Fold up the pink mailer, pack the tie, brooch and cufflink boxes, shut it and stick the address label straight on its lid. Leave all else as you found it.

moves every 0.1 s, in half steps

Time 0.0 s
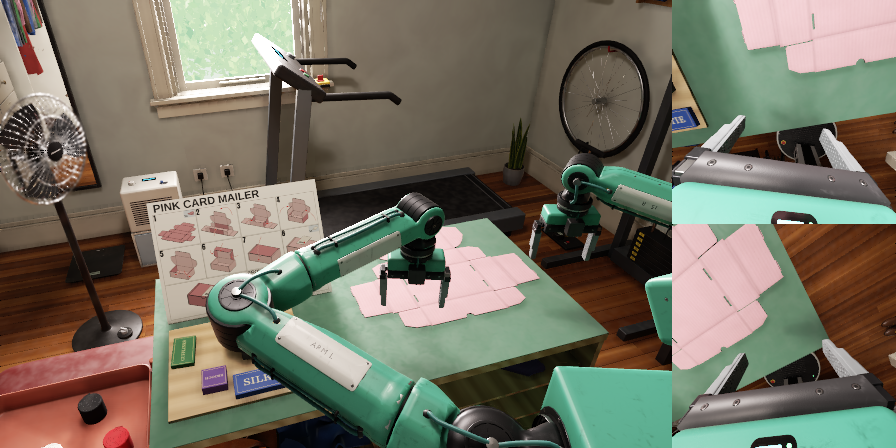C533 R629679474500600499600500492110e702636417 L537681439499600499600501492110e461638388

R502498496 L501498497
B503501505
B509503518
B518507535
B527511550
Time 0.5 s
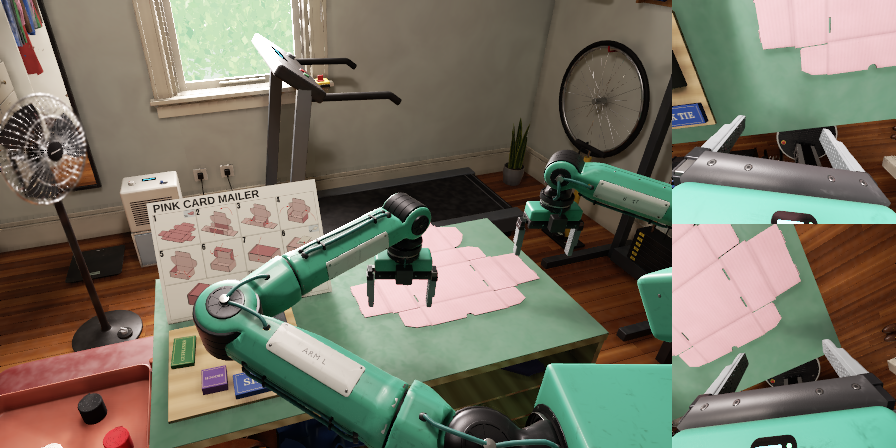C533 R617679480500600499600500499110e695636426 L527681439499600499600501499110e457638385

R495502503 B533514561
L498500501 B537515568
B537515570
B534514566
B529513556
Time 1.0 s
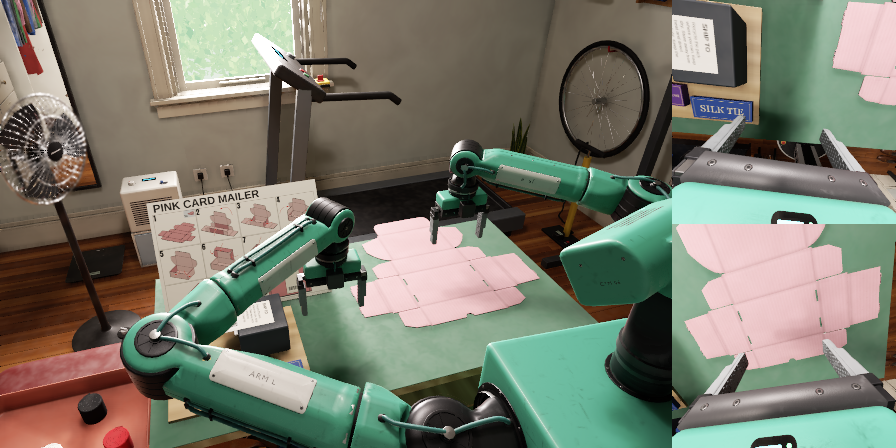C533 R569680497501600499597500522110e659636462 L492682436500600499598500522110e437638366

B522509542
B513505525
hold
hold
hold
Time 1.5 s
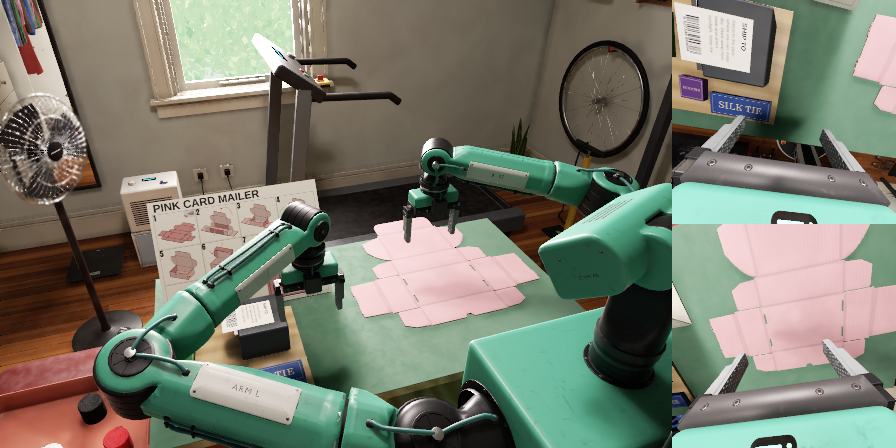C533 R557679498500600499596500528110e645636472 L484681433500600499596501528110e431638359

hold
hold
hold
hold
hold
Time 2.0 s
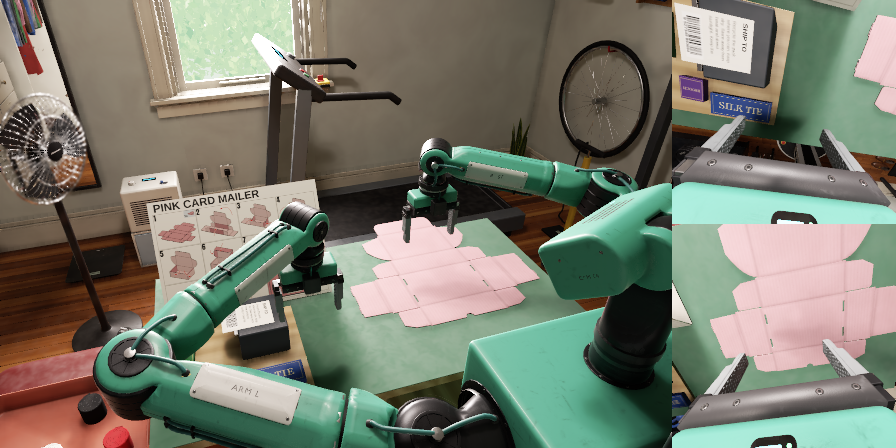C533 R557680499500600499596500528110e645636472 L483681433500600499596500528110e431638359

R509504492500510500500 L518502515502510499500
R514512488501522502500 L537510536505520497500
R526520481501536502500 L566518566510536494500
R536526475501548502496 L588524588514548492500
R540530470501556502500 L598526598517554493500e540504604
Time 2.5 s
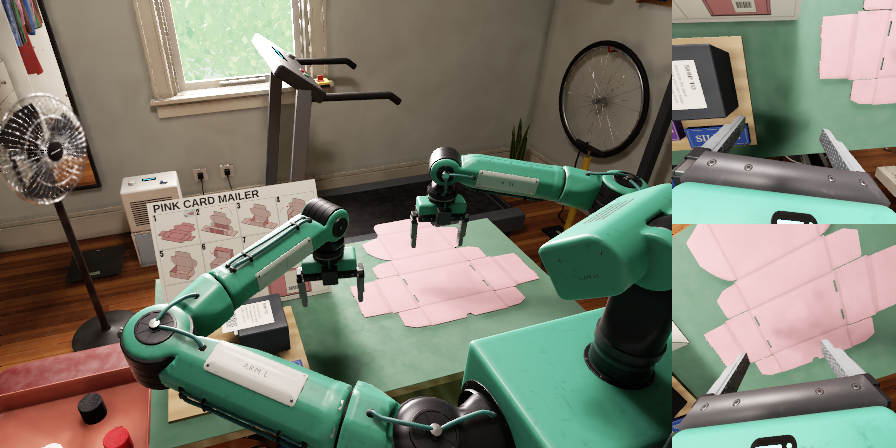C533 R562684494500600500600500499106e651638472 L497686449505600505600495500110e435639372

R538532469499558503496 L601528599518556492496e545508601
R537530467499556503500 L601528599517556490500e547518597
R537530467501556502496 L601528599517556490500e554524598
R539530468501558502500 L601528599518556492500e559526593
R539532468502558503496 L600528597518556492496e567530593
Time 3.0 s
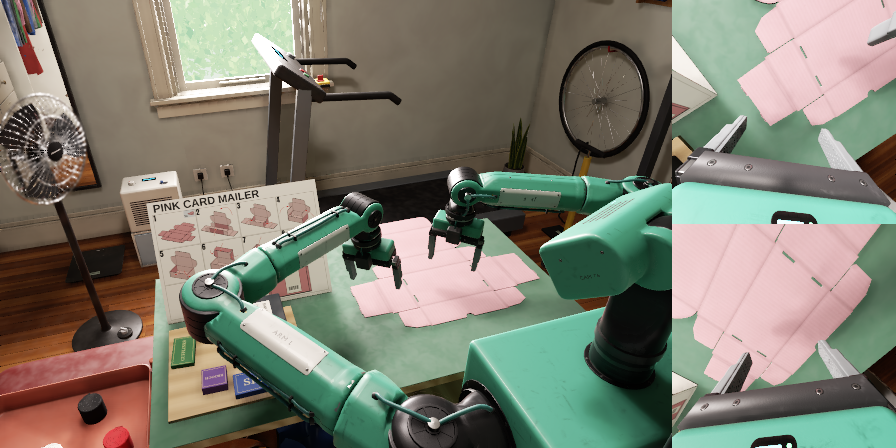C533 R570692487499600502589502454098e663641471 L520693472517598513589491455106e448642397

R539530468502556503500 L600526597517556490500e572534588
R537532467501556502496 L600526597517556490500
R538534469501558502500 L597528592517554490500
R538536469501558502496 L592528588518552492494
R538540469501558502500 L589528585517548493500
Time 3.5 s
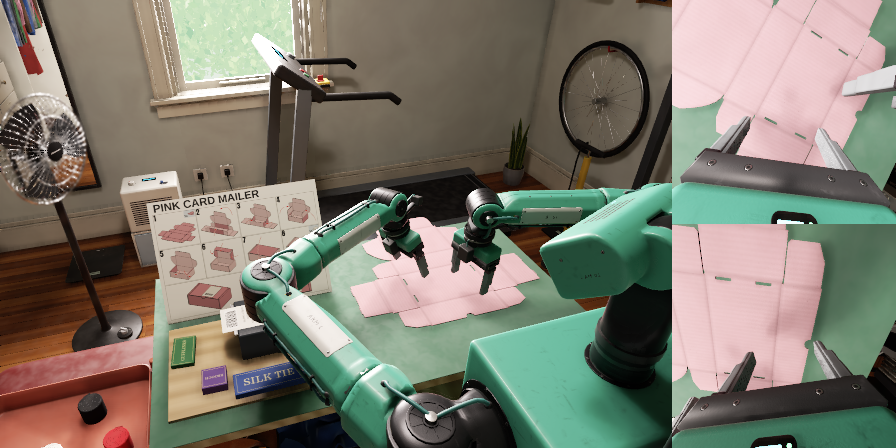C533 R581702479498600505550505414086e674645469 L547701499533593514552495415096e468652418

R533548469499554503494 L583532579517546493500e596538562
R525556479499538503500 L569544567514540492500e586536549
R513556486501520502500 L551554552510530494500e570538533
R505552493500508500500e500524500 L526558529508516498500e546544520
R499536498 L508552509e520532507
